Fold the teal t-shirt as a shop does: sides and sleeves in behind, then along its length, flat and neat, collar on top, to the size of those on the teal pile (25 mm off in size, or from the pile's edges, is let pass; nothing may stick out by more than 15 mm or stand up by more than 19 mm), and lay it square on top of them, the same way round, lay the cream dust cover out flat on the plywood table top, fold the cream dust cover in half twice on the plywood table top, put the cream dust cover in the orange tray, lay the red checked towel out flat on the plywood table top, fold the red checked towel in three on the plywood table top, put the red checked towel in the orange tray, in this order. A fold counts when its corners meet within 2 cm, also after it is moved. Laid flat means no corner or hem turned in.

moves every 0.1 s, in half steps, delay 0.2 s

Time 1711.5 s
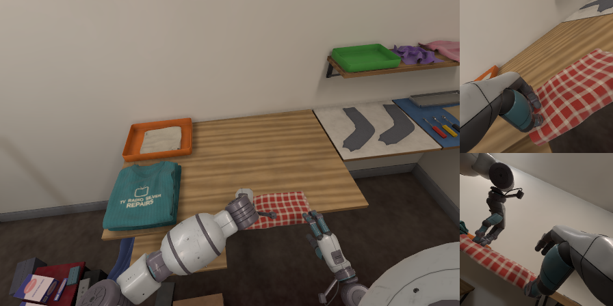C544 R559715362472533590490406532084t521505653i530610655m506610654e690702284 L501715382500600506504506400015t521460653i530425654m506424654e404679290

R501538497525498509500e476528498
R499530498519500505500e479522500 Lt501500500
R500520500514500504500 Lt501500500
Lt500499500
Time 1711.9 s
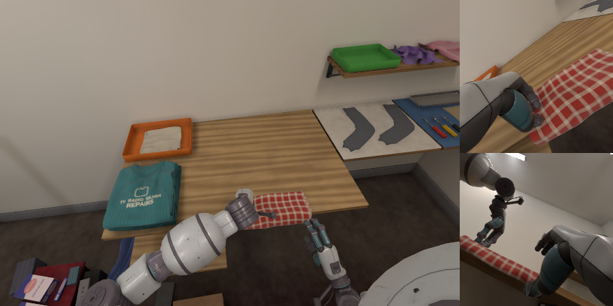C544 R560722360469513594496401512084t521505653i530610655m506610654e685708283 L500715382500600506504506400015t521460653i530425654m506424654e404678290

hold
hold
hold
R500502504
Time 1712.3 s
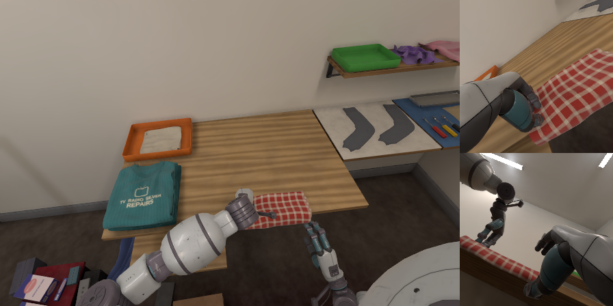C544 R560724360469508595497400508084t521505653i530610655m506610654e684709283 L501715382500600506504506400014t521459653i530425654m506424654e404678290

R499502507
R498500513
R497500515 Lt500501500
R498500517
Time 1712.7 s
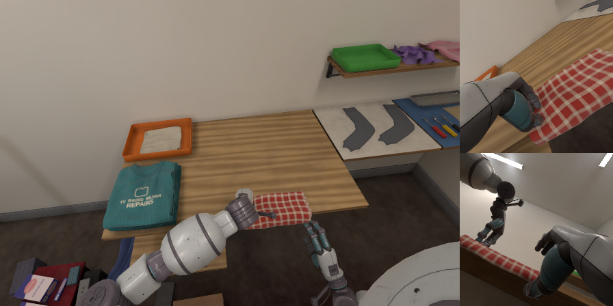C544 R559724361469509595497400508084t521505653i530610655m506610654e684709283 L501715382500600506504506400014t521459653i530425654m506424654e404678290

R499502519
R498502522
R497502523
R496500521 Lt500500501
